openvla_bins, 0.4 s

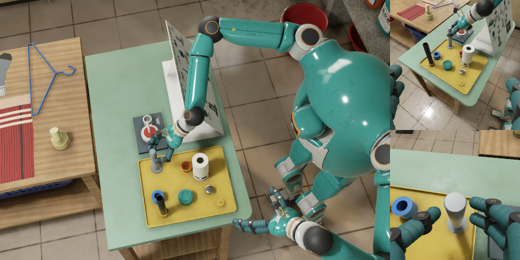R -147 89 1698, -61 58 53, -39 -81 44, 36, tips 0 -27 145, 12 26 146, -12 26 146. L 177 223 1324, -55 -22 80, 73 -60 34, 126, tips 0 75 145, 12 -74 147, -12 -74 147. Base. Camera 1660, -3 -48 -88

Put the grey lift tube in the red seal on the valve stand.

128 128 128 128 128 128 49 128 131 128 128 125 128 128 125 129 128 128 128 128 128 128 255 128 128 128 128 128 128 128 128 128 128 128 128
